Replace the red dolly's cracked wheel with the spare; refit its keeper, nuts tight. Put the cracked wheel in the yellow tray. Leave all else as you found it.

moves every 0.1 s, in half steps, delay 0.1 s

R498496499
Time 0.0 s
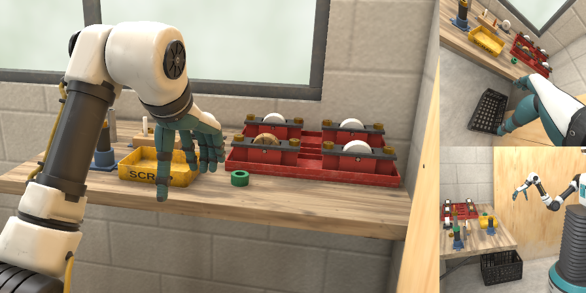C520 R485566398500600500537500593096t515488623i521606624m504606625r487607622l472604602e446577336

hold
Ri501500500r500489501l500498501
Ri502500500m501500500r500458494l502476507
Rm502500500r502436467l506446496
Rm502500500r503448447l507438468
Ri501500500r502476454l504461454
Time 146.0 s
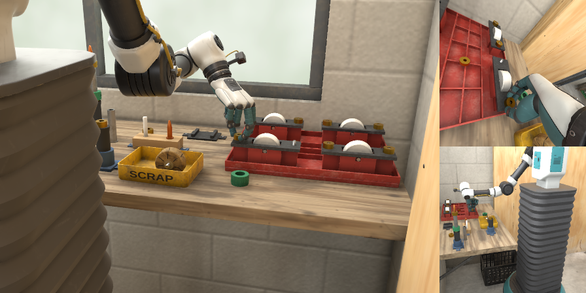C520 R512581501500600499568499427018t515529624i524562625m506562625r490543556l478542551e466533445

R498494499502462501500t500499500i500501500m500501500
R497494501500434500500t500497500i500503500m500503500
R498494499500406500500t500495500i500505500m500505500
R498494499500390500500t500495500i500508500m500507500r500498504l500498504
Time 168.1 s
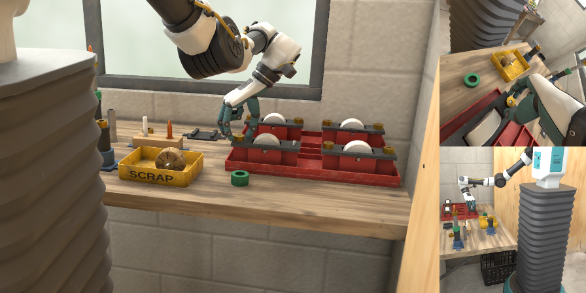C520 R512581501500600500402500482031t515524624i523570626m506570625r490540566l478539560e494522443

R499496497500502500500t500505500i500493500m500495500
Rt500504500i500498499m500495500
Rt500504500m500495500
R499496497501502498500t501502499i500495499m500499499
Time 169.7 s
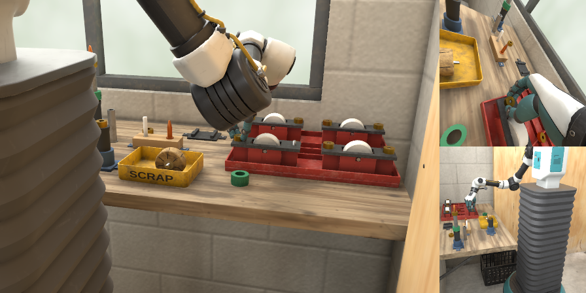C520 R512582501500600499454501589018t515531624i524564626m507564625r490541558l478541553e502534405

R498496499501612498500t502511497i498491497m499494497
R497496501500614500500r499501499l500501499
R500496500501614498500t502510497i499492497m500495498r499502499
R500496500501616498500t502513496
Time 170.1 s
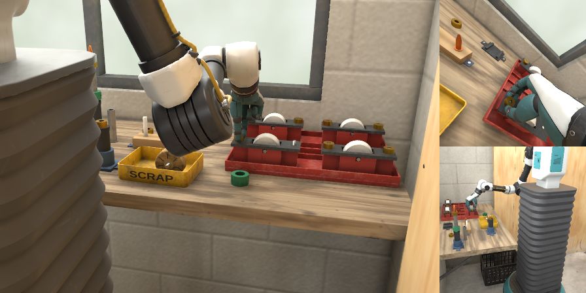C520 R512582501500600500526500597018t515530624i524563626m506563625r490542556l478541551e487543400

R500496500499616497500t502515496i498491498m500495498
R500496500499614497500t501517495m500494498
R500496500499614497500i498491497
R500496500499614497500t502515496i498491497m500495498
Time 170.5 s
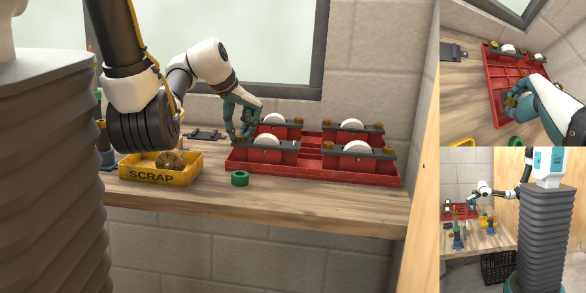C520 R512582501499600500586500551018t515530624i524563626m506563625r490543556l478542551e468547412

R500496500498610499500t502511497i499493498m500496499
R500494500500600500500
R501494498501586498500t504514496m499495498
R501496498501572498500t506516495i498493497m499494497
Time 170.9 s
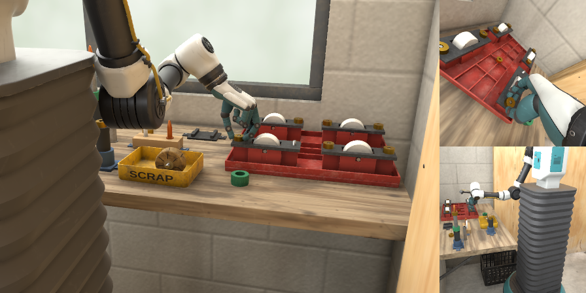C520 R512582501500600500598500481019t513529624i524562626m507563625r490543556l478542551e463543429

R499494497500560500500t507518495i498492498m499493497
R500494500500548500500t508518495
R501494498500532500500t509517495i498492498
Ri498492497
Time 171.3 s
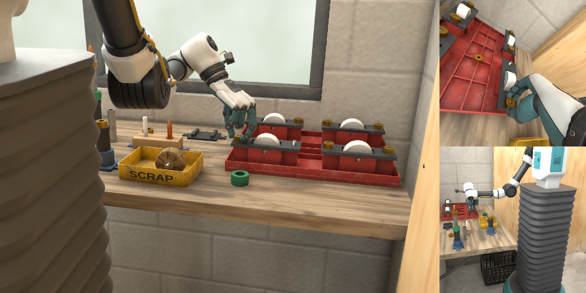C520 R512581501501600500582500442017t512530624i524561626m506563625r490543556l478542551e464537440

hold
R499496497
hold
Rt505511498i499496499m500496499
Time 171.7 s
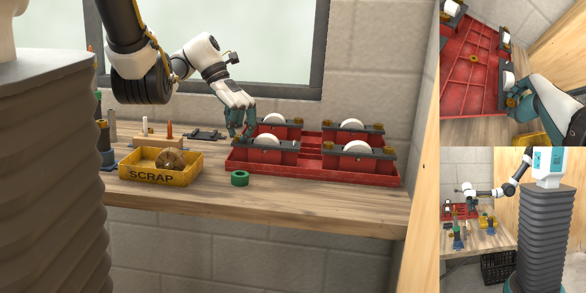C520 R512581501500600500578500437017t512529624i524561625m506563625r490543556l478542551e464536441

Rt501502500i500499500m500499500
Rt500498500i500502500m500502500
R499494497t500496500i500504500m500504500
R498490499t501494500i500509500m500507500r500499501l500499501
R500478500t503495500r500499502l501498504
R508468503500490500500t503498500r500498506l500499503
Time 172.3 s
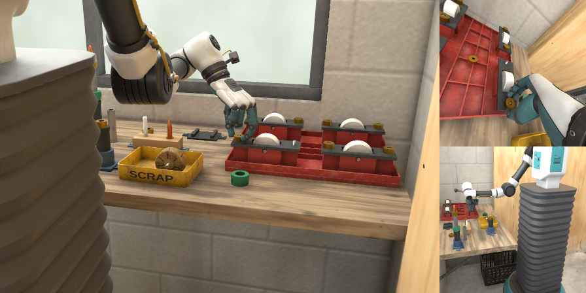C520 R512581501500600500578500437026t512525624i524566626m506567625r490543556l478542551e464536441

R524464511500466500500r500499504l501498506
R541470517500436500500t501501500r501497504l500500503
R553478523500410500500r500499505l500500503
R559488525500398500500l500500502
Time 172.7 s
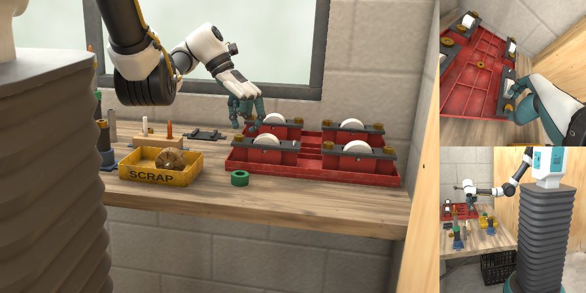C520 R517575503500600500589500455033t514523624i524571626m506570625r490541561l478540556e467537439

R557492524500392500500r500501504
R553496523500390500500i499499500
R551496522503388499500l501500501
R551496522503388499500
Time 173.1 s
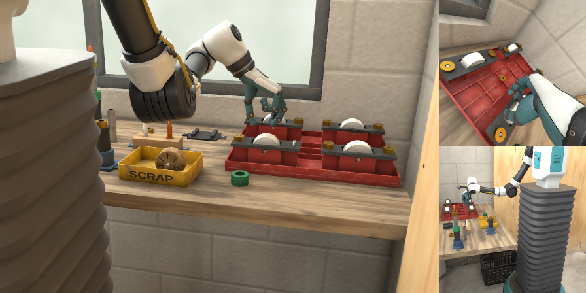C520 R528574508500600499597501523032t515523624i524571626m506570625r490540566l478540558e477540428

R551496522502390501500
R551496524502394501500l500499501
R550496522502404501500
R548496521502412501500
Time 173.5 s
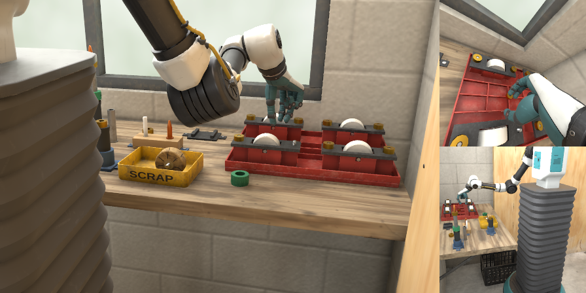C520 R537574512500600499564501577032t515523624i523570626m506570625r490540566l479540559e495536419

R546502520501422503500
R547506523501432503500
R534506516502452501500
R516500508503474499500
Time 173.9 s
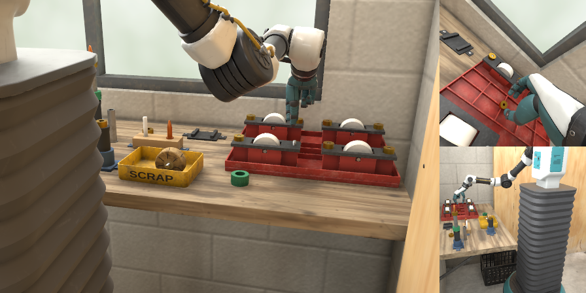C520 R548575517500600499506501600032t515523624i523570626m506570625r490540566l478539560e506525425

hold
R497496497
hold
R496500499
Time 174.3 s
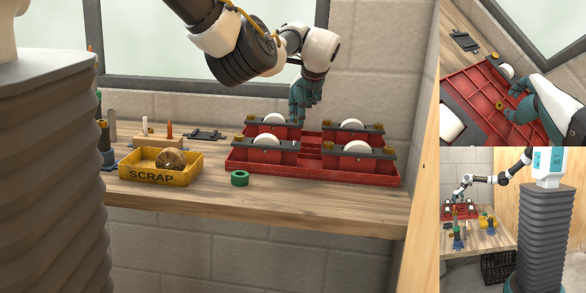C520 R551576518500600500495500600032t515523624i523570626m506570625r490540566l478539560e507522429

R496514499
R496530499
R496544499
R496546501
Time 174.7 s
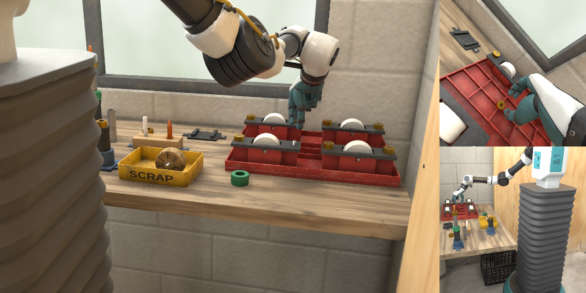C520 R551579518500600500495500600032t515523624i523570626m506570625r490540566l478539560e506522430

R496544501
R496534499500502500500
R497526497
R497518497
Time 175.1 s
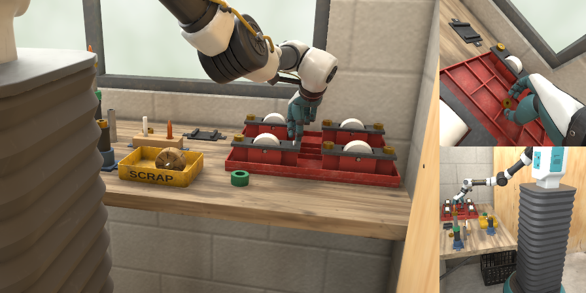C520 R550588518500600500495500600032t515523624i523570626m506570625r490540566l478539560e504522435

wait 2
R497496497
hold
Rt500501500i500498500m500499500
Rt500505500i500494500m500495500
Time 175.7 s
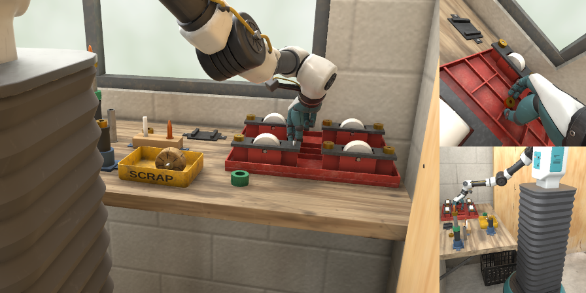C520 R550591518500600500496500600032t515523624i523570626m506570625r490540566l478539560e503521436

R497496497
Rt500504500i500494500m500495500
Rt500504500i500494500m500495500
R497496497t500504500i500498500m500495500
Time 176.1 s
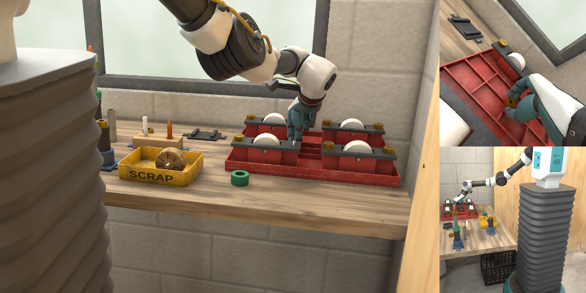C520 R550591518500600500496500600022t515527624i523564626m506565625r490540566l478539560e503521436

Rt500499500m500495500
Rt501502500i500496499m500499500
Rt501508498i499493498m500497498r500500498l501500499
R497488497t501513497i499492498m500497498r500500497l501500497
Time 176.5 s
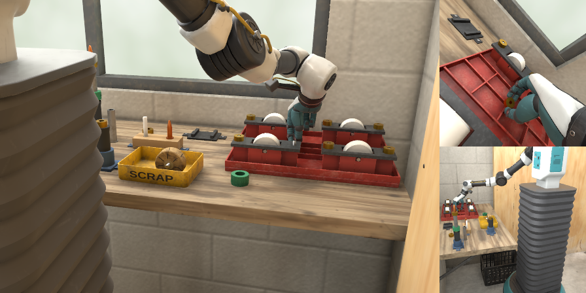C520 R550591518500600500496500600020t515527625i524562626m506562626r490540566l478539560e503521436

R497474497500498500500
R497450497500486500500i499493498m500496498r500500497l501500497
R496428494502468501500t502512497i499492498r500500497l501500497
R492420476502446501500m500495498
